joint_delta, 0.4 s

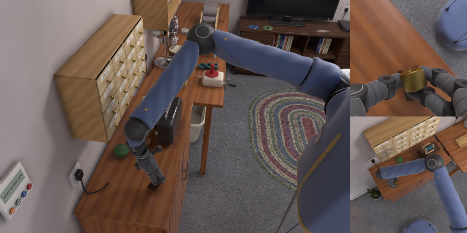R joints 105 4 -123 88 -71 24 26, 757 36 71, -18 -18 -97, -81 59 3, 9, tips 0 -17 175, 15 23 178, -15 6 173. Torso joints 697. Camera 424 762 1074, 24 -73 -63, -95 -32 0

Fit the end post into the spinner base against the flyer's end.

R514503509504488512497491t500513494i500480493m500500500
